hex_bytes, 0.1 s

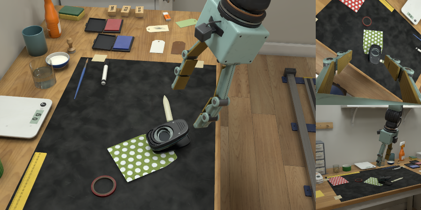R 70 568 654, -34 94 4, -37 -17 91, 112. Camera 779, -1 66 75, 100 1 0

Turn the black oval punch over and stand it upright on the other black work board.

7F881981C81F7FD7FB5DC
